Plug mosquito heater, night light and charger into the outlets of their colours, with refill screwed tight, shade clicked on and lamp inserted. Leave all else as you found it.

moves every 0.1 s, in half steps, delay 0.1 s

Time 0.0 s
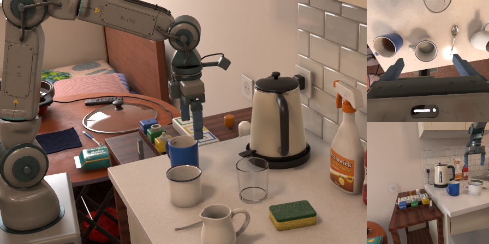C523 R492652581500600500526500403110e407571584

hold
R500500502
R497502508
R492506525
R485512550
R479518576
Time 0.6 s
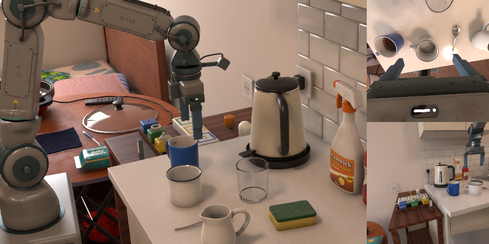C523 R491653583500600500526500403110e406571585

R473524595500498500500
R469528603500496500500
R469528605
R471528605500496500500
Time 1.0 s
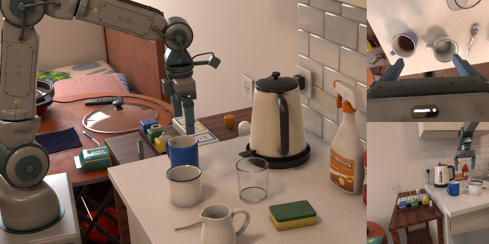C523 R486658601500600500527500404110e404570586

R469530607502496500488
R469530607502496500500
R469530605502496500478
R471532605500496500500
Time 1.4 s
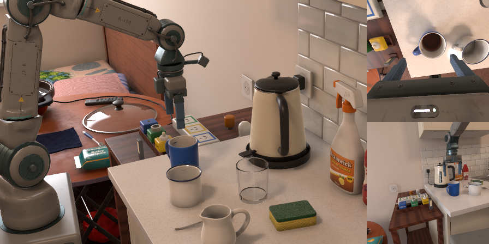C523 R479664624500600500529500404098e405571591

R471532605500496500491
R469532605500496500500
R469534603502496500490
R469536603502496500500
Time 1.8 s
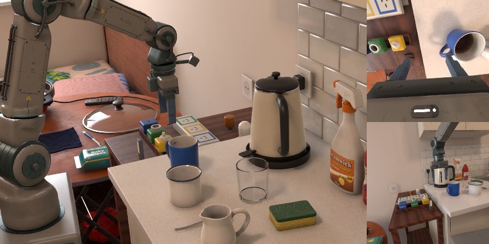C523 R473670646500600499532499405079e408573600

R471536603502496500495
R469538603500496500500e511526564
R470540601500496500500e511530568
R472544597e511532566
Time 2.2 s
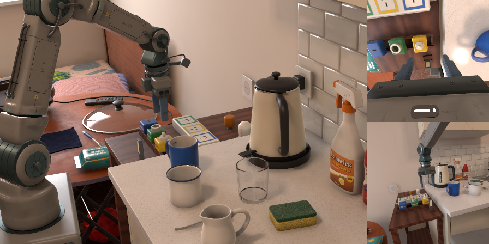C523 R466678667500600500535500406064e412578612

R476546587502498500500
R480544570
R485540552
R492532531
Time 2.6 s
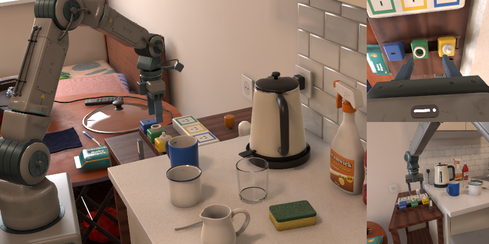C523 R461688685499600500536500407064e414585625

R496524514500498500500
R500514502
R500508500
R500504498
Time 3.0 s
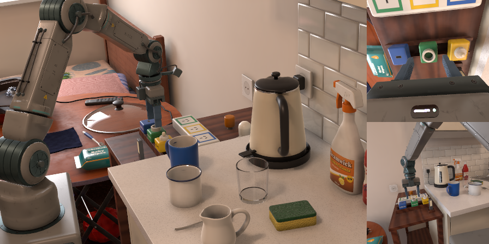C523 R460693690499600500537500407064e415588629

hold
hold
R500500500
R500506500
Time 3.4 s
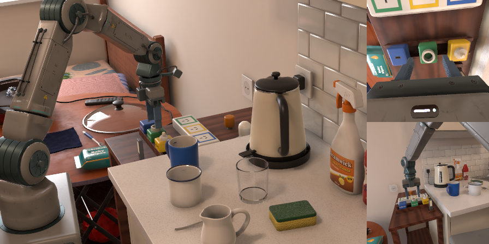C523 R460693689499600500537500407064e415588629

R502514498
R502532498502500498500
R504548499
R502548498
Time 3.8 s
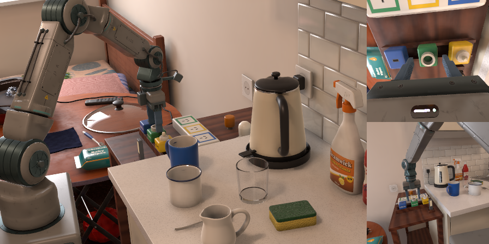C523 R460698689500600501537501407064e416589630

R500536498
R500520500
hold
R500502500
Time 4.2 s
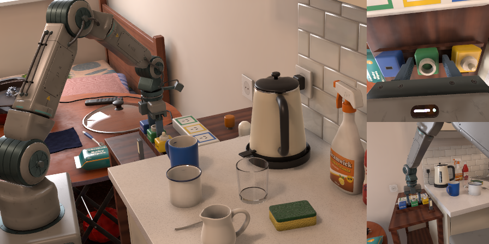C523 R460705689500600501537501407064e418592633

R500500500500500500460
R500500500500500500460
R500500500500500500460
R500500500500500500490
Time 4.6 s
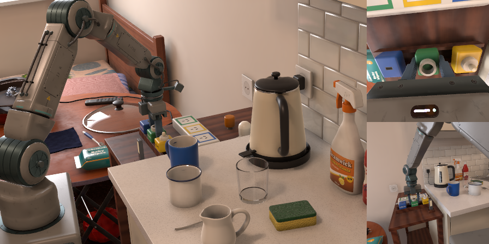C523 R460705689500600501537501407045e418592633

R500500500500500500490
R500496500500500500490
R500488500
R502462502
R509440511
R527432536
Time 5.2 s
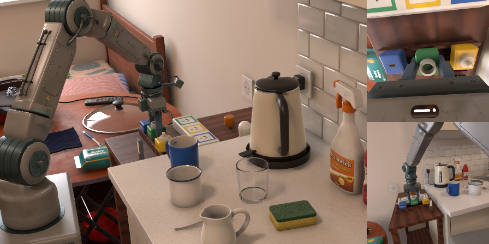C523 R461700690500600501537501407045e417591632

R548444561
R564466580
R567484586
R565500584
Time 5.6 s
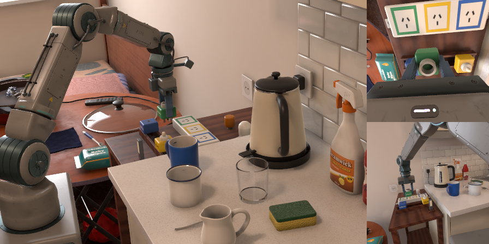C523 R471690703500600500537500407045e421595636

R560512577
R546522559
R533526541
R517524523
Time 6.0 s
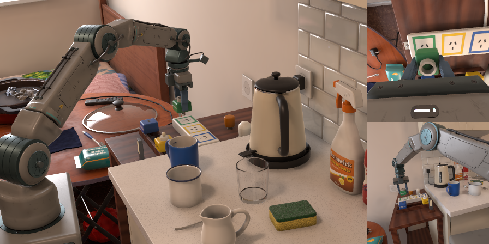C523 R482693717500600500537500407045e430613647

R507520509
hold
R500504500
R500500500
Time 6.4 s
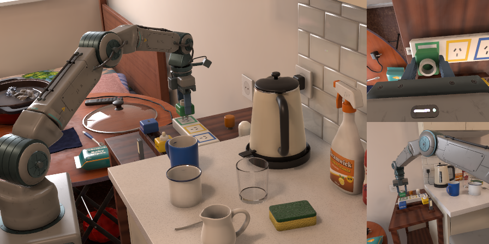C523 R483697719500600501537501407045e432618650

hold
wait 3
R500500500
R500504498
R500508498
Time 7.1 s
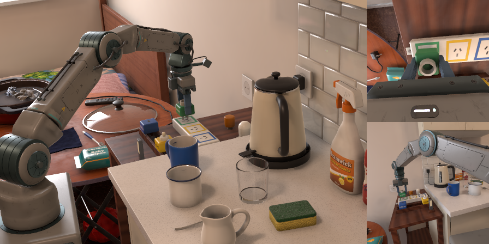C523 R483697719500600501537501407045e432618650

R500510498
R500510500
R500510500
R500512500
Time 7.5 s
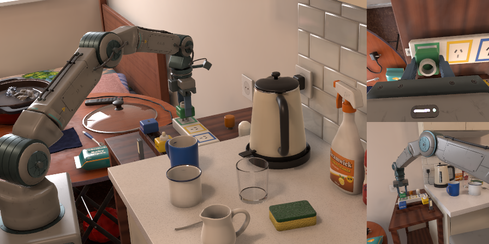C523 R483699719500600501537501407045e432619650

R500514498
R500516498
R500516498
R500520498
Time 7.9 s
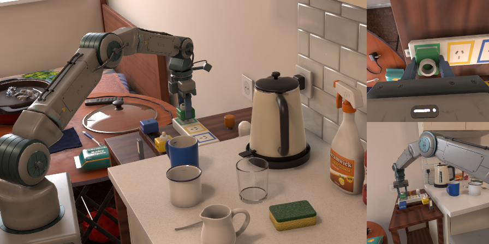C523 R483700719500600501537501407045e433619650

R500524500
R500522500
R500526498
R500530498
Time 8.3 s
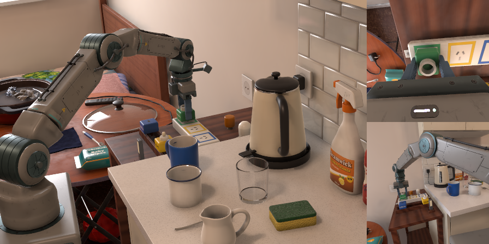C523 R483701719500600501537501407045e433620650

R500534498
R500538500
R500542500
R500542500
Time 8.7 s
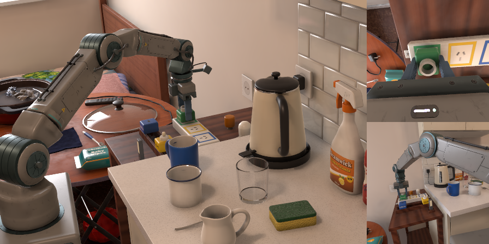C523 R483702719501600502537502407045e433620650

R500542498
R500548498
R500552498
R502504502
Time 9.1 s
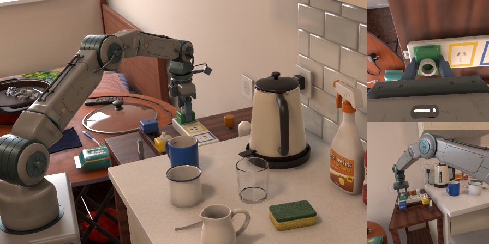C523 R483703719501600501537501407045e433621651

hold
hold
hold
R502504500
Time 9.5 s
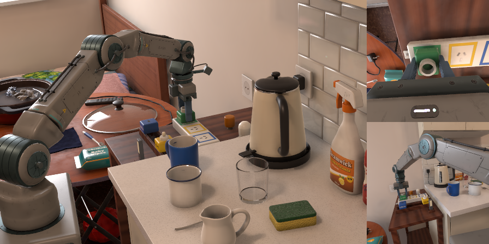C523 R483703719500600501537501407045e433621651

hold
R500504500
R498500498
R498498498
hold
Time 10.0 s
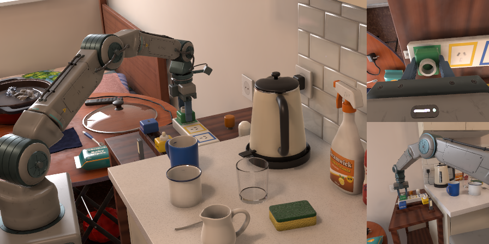C523 R483703719500600501537501407045e433621651

hold
R500500498500500500515
hold
R498500500
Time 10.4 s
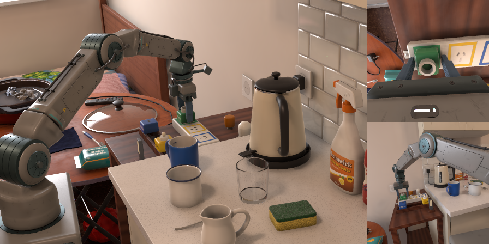C523 R484703719500600501537501407060e433620650

R500492500
R500470500
R499450496
R491436475
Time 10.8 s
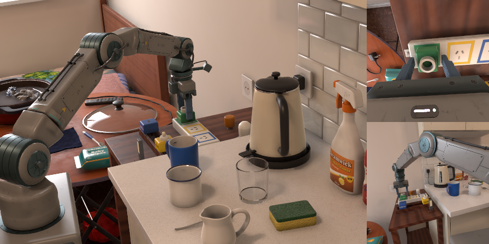C523 R483700719500600501537501407060e433619650

R483432447
R477442422
R470462409498500500503
R467480404
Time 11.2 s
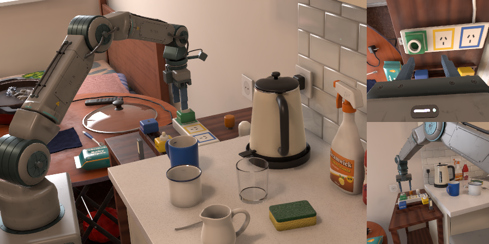C523 R480688710500600501537501407060e428605642

R467488403
R468494399
R469502401
R470510411
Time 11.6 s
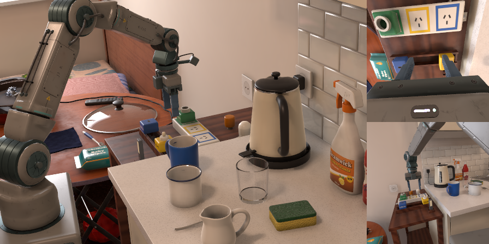C523 R473685687501600501537500407063e421590628

R474516424
R482520443
R487522462
R493522481
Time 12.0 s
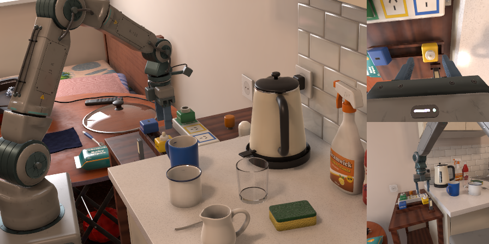C523 R468688672501600500537500407063e417582619

R497516494
R500510498
hold
R500502500
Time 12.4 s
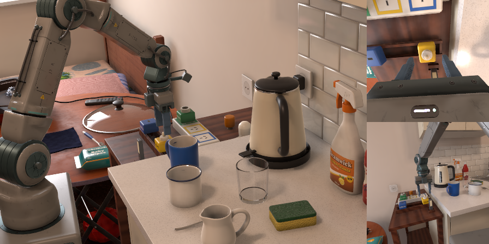C523 R468691671500600500537500407063e417582618

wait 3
R500506502
R500518502
R500540502500500502500
R498556502
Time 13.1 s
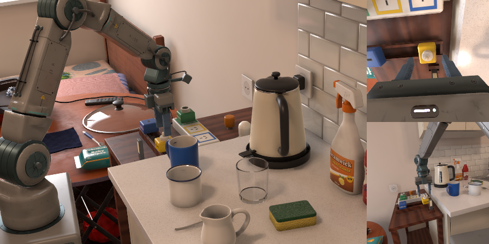C523 R468693671501600500537500407063e417583619

R500556502
R500544500
R500526498
R500512498
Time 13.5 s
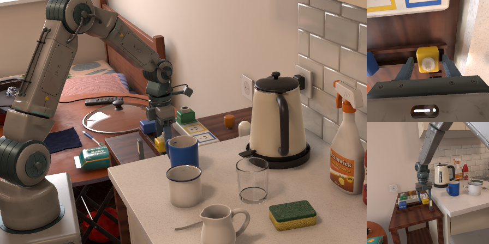C523 R467703671499600500537500407063e421587624

R500502500
R500500500
R500500500502500500460
R500500500502500500460
